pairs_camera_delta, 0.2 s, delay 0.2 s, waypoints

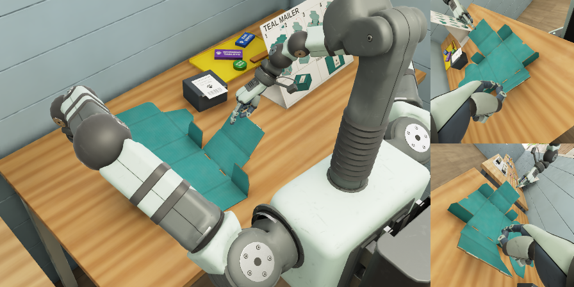R 95 -82 1312, 0 73 69, -94 24 -25, 0, tips 28 65 79, 24 92 102, 5 34 54, -9 32 49. L -292 70 1094, -25 87 42, -59 20 -78, 0, tips 28 -66 80, 24 -92 102, 4 -34 54, -9 -31 49. Base. Camera 1010, 0 -71 -70

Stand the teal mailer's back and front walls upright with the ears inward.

R: position x=-83 y=+42 z=-37 rotation rx=-1.0 ry=-4.0 rz=+0.4 thumb thumb_x=+0 thumb_y=+1 thumb_z=+0 index index_x=+0 index_y=+0 index_z=+0 middle middle_x=+0 middle_y=+0 middle_z=+1 ring ring_x=+0 ring_y=+0 ring_z=+1 | L: position x=-7 y=+45 z=+41 rotation rx=-0.4 ry=-0.2 rz=+0.3 thumb thumb_x=+0 thumb_y=-1 thumb_z=+0 index index_x=+1 index_y=-1 index_z=+0 middle middle_x=+0 middle_y=+0 middle_z=+0 ring ring_x=+0 ring_y=+0 ring_z=+1 | base forward=+0 left=+0 turn_left=+0.0
